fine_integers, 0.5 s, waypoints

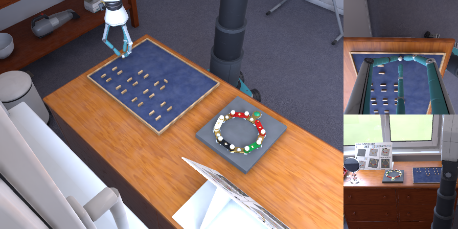R 21 -525 37, 0 0 -100, 14 99 0, 21, tips 0 -17 199, 14 8 200, -14 9 200. Base. Camera 998 -736 837, -58 24 -78, 42 91 -3
2091,-52518,3702,2281,31316,-30,2061,0,-1659,19939,1446,845,19956,-1446,852,19950,0,0,0

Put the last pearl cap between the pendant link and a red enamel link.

2313,-52569,2179,2272,31311,-1,2127,0,-1664,19936,1458,864,19953,-1499,854,19963,13,0,0
